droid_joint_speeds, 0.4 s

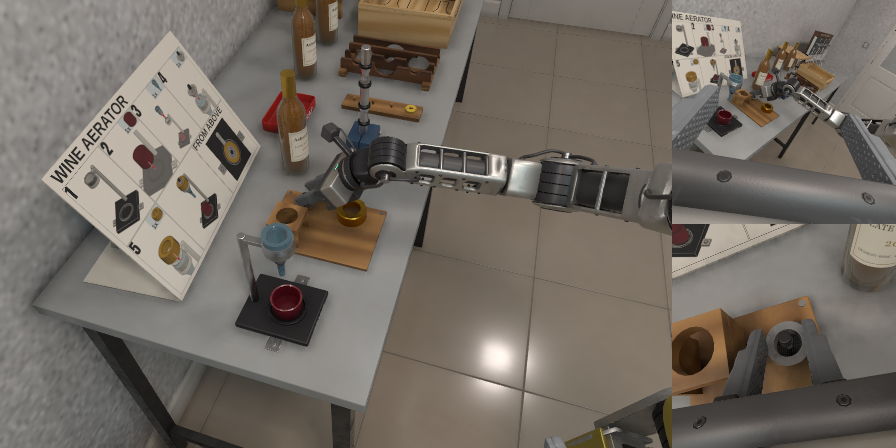R joints 18 48 -7 82 -148 52 23, 562 -516 47, 70 -25 -67, -33 -94 0, 32. L joints 37 51 -9 131 -70 52 -6, 371 95 394, 27 -96 -7, -94 -28 19, 110. Torso joints 412. Base. Camera 452 206 785, 5 -66 -75, -100 -6 -1

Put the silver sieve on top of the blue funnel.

[0.03, -0.03, -0.02, -0.06, -0.02, -0.02, -0.01, 0.71, 0.00, 0.00, 0.00, 0.00, 0.00, 0.00, 0.00, 0.00, 0.000, 0.000, 0.000, 0.000]
